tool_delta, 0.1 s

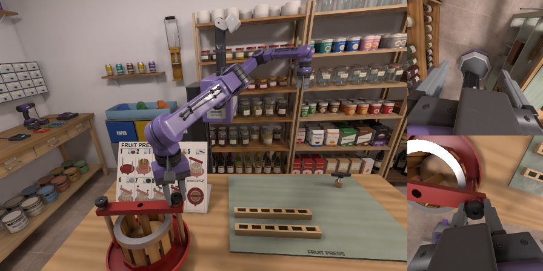R -109 383 441, 1 100 1, 93 -1 36, 33. L 627 255 1274, 1 100 -1, -5 0 -100, 94. Base. Camera 625, -3 40 92, 100 7 0

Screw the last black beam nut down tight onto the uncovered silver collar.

R499501499500500500513 L500500500 B500500500
